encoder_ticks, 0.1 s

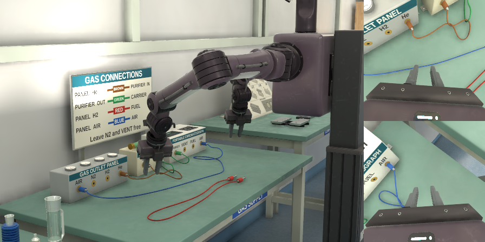R joints 89 58 -109 112 -77 -32 12, 467 -318 839, 29 -31 -91, -72 -69 0, 31. L joints 97 81 -121 109 -42 -2 -103, 470 334 824, 34 -25 -91, -61 -79 -1, 31. Torso joints 700. Base. Camera -529 1766 1307, 51 -84 -17, -85 -52 0
3064,2705,812,3325,1170,1682,2179,31,3149,2971,669,3292,1575,2024,876,31,700,0,0,2048

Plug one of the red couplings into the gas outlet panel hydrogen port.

3064,2704,811,3324,1171,1682,2179,31,3133,2957,678,3366,1565,2019,820,31,700,0,0,2048
